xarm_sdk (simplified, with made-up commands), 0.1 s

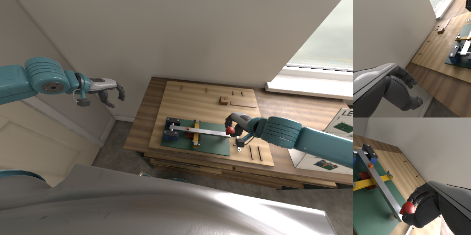R 399 -186 120, 1 -1 -100, 96 28 0, 25, tips 15 25 124, 24 66 125, 7 65 125. L 411 320 200, 0 0 -100, -94 34 0, 33, tips 15 -23 124, 23 -70 126, 7 -71 126. Base. Camera 129 12 589, 53 9 -85, 17 -99 0
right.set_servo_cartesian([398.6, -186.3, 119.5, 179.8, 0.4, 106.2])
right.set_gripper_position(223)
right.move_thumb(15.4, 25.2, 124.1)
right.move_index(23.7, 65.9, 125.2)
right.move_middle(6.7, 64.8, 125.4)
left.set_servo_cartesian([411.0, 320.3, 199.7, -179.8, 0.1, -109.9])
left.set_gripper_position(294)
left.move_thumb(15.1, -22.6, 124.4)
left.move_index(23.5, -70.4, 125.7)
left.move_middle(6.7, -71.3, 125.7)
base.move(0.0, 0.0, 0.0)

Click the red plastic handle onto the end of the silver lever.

right.set_servo_cartesian([399.7, -186.1, 116.5, 179.3, 0.5, 105.7])
right.set_gripper_position(91)
right.move_thumb(16.8, 45.1, 118.2)
right.move_index(22.2, 56.3, 122.5)
right.move_middle(6.2, 54.3, 121.4)
left.set_servo_cartesian([411.0, 320.4, 199.5, -179.8, 0.1, -109.9])
left.set_gripper_position(293)
left.move_thumb(15.0, -22.3, 124.4)
left.move_index(23.4, -70.4, 125.7)
left.move_middle(6.6, -71.5, 125.7)
base.move(0.0, 0.1, 0.0)
